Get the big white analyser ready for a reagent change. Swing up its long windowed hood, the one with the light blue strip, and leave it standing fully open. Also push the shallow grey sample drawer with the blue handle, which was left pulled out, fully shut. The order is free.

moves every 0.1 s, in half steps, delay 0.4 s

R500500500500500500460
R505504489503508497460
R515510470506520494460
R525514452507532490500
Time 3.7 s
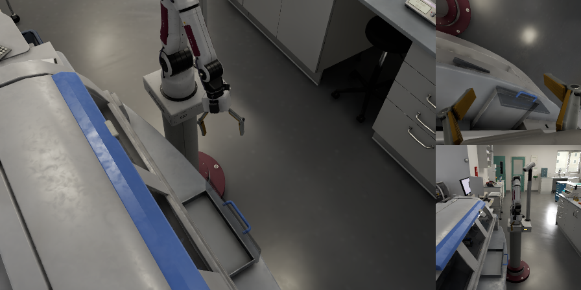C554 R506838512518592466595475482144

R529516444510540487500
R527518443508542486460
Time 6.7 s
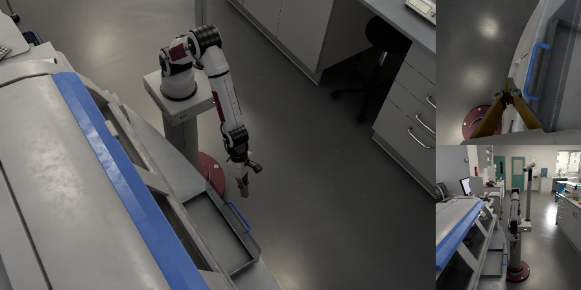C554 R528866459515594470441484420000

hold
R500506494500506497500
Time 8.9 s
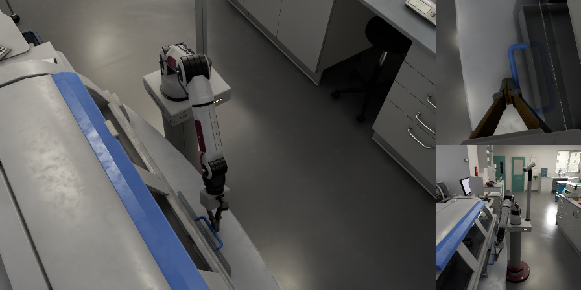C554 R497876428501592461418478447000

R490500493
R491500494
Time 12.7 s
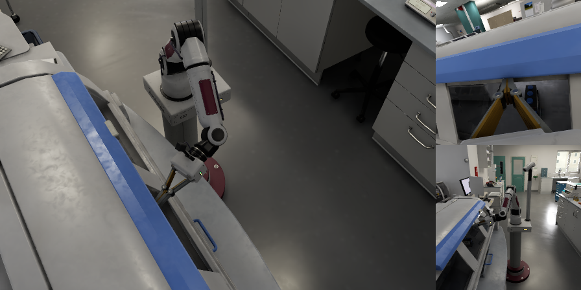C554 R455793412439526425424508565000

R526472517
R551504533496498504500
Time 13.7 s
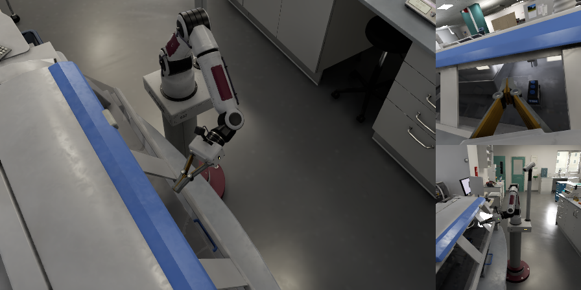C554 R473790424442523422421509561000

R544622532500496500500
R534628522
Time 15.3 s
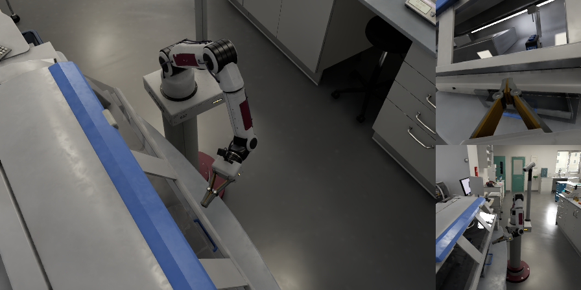C554 R487837433447520417417509555000

R497456497
R514446508499500501500
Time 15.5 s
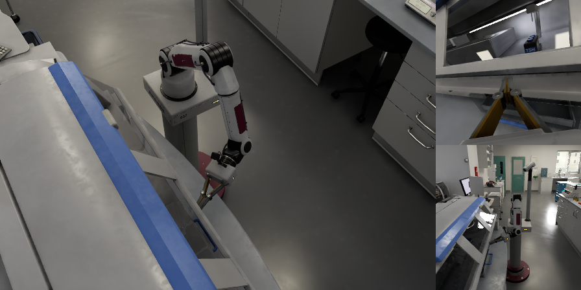C554 R482837430447520417417509555000

R521432512496500504500
R529410517494500506500
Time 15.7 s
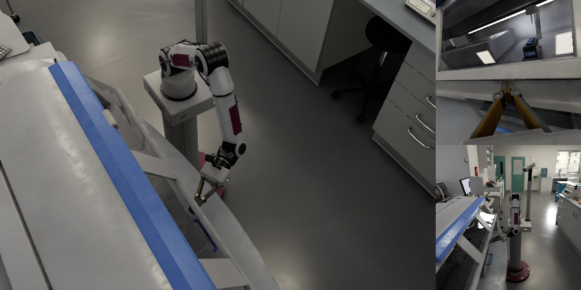C554 R478834428448520417417509555000

R531390519494498509500
R531372519493498510500
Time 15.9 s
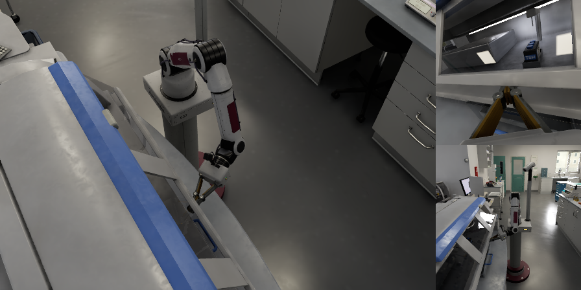C554 R479831428448520417417509554000

R529364517492498511500
R523362514490498513500
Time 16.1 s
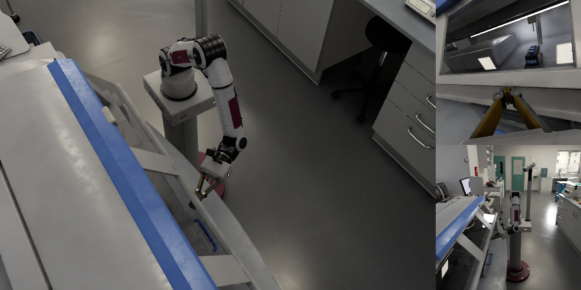C554 R481825430448518417416508554000

R517358511490498513500
R513356507489498514500
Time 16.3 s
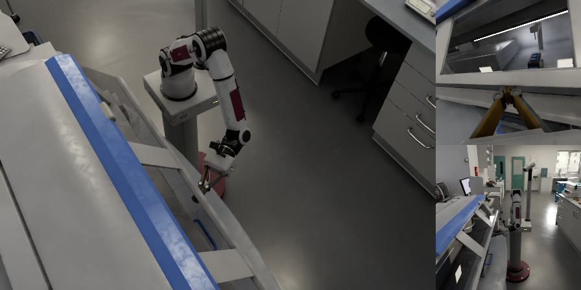C554 R484814431448516416416507554000

R507356504489498514500
R500358500489498514500
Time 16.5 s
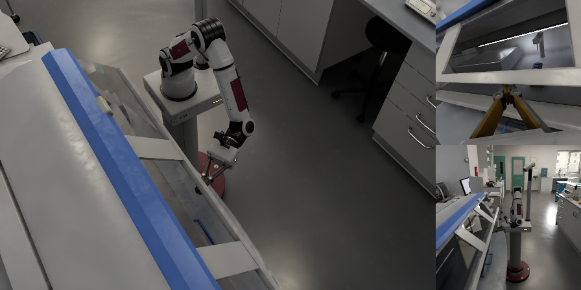C554 R487803433448512416415505553000

R494356497489498514500
R490356493489498514500
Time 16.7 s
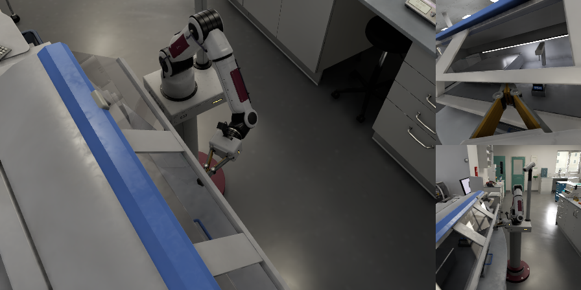C554 R488791434448508415415503552000

R484358490489498514500
R479360488489498517500
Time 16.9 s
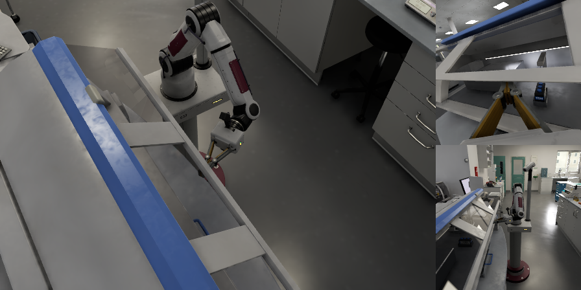C554 R489779434449503414414501551000

R473360485489498517500
R469366481489498517500
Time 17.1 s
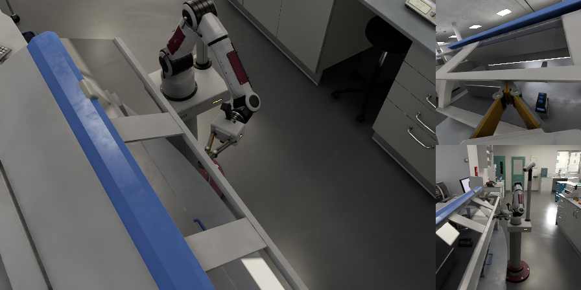C554 R489767434449499414414499551000

R463368478489498517500
R457370475488498519500
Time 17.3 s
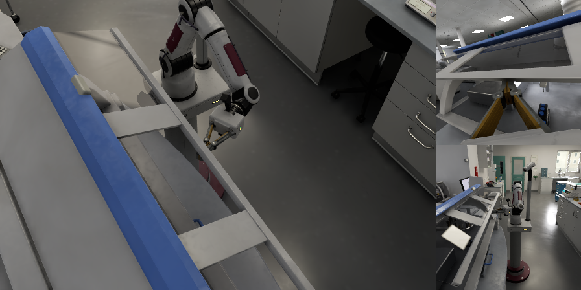C554 R487755433450494414414496550000

R451368470486498520500
R446372467486498520500
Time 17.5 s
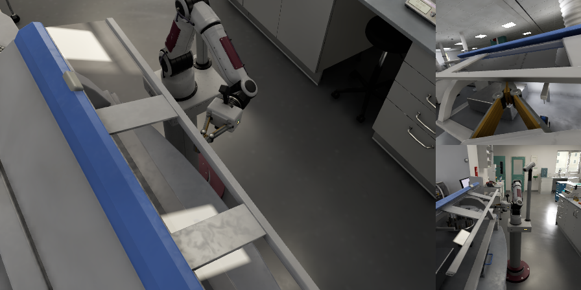C554 R485743432451489414414493550000

R440378464486498520500
R436384463486496523500
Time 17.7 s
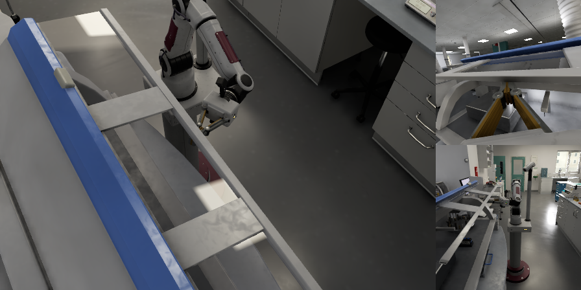C554 R481732430452483414414490550000

R433388460486496523500
R430394460486498523500
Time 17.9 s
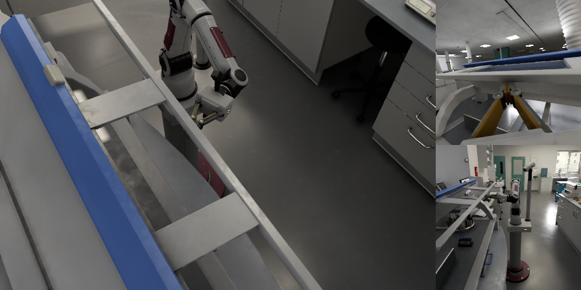C554 R477721427454477414414487549000

R431402459486498520500
R437420464488498519500
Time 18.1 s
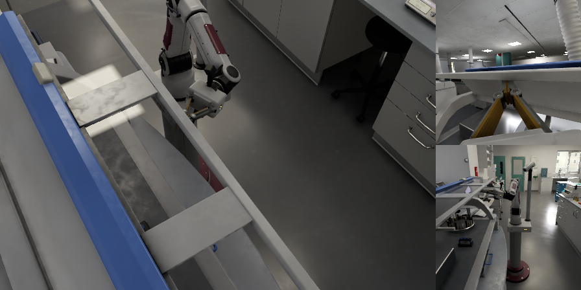C554 R471711423457472414414484549000

R447436468490500516500
R459452477492500511500
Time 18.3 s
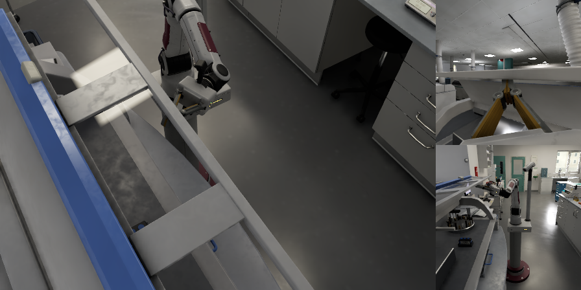C554 R465702420460466415415479548000

R467464482494500509500
R474472486494500506500
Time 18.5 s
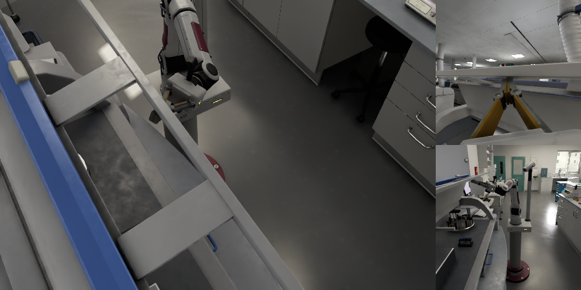C554 R460694416463460416416476548000

R479476488
R486484492
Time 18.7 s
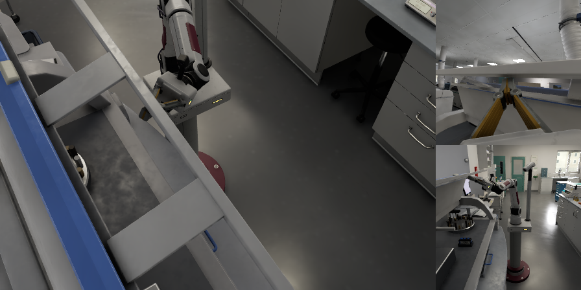C554 R456690414465457417417474549000

R489488495
hold
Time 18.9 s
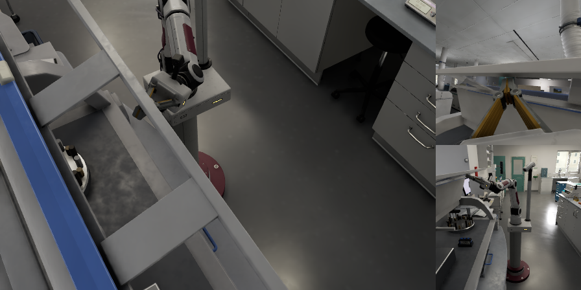C554 R454687412466456417417472548000

hold
R502506507501502496500
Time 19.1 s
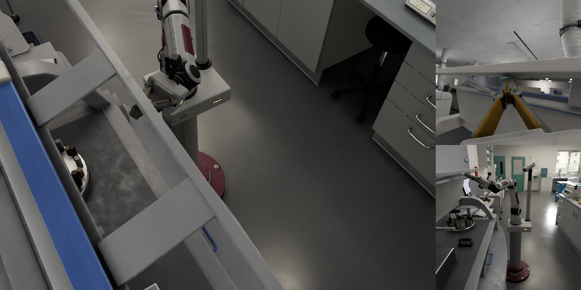C554 R453687412467455417417472549000

R516526521501502493540
R535550545505500489540
R550576560510500487540
R554576583511500483540
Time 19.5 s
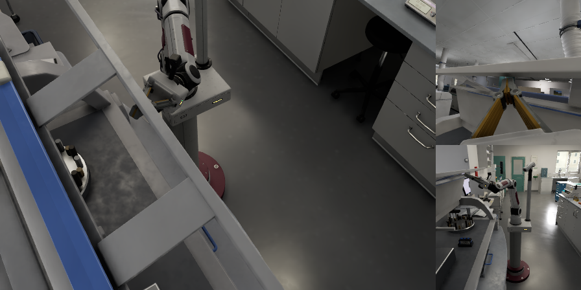C554 R453687412467455417417472549000

R552574590514500480540
R550566595514500480540
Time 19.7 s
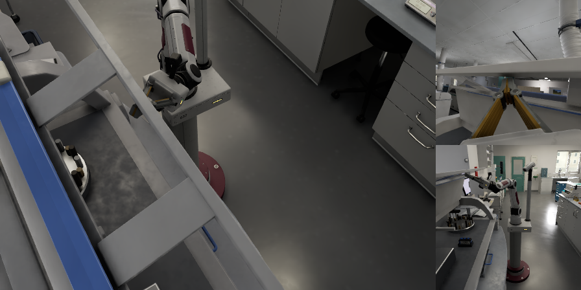C554 R454688415465456417417474549000

R545562594512500481540
R537554583511502486540
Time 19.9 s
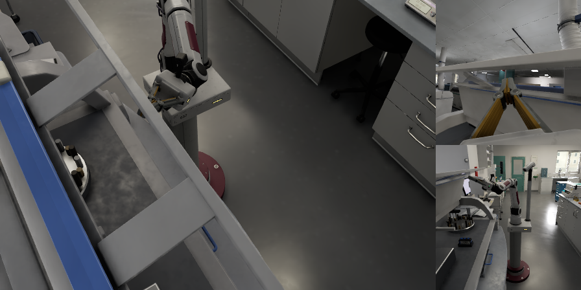C554 R459695421464459416416476548000

R529542567507502490540
R518528539506502494540
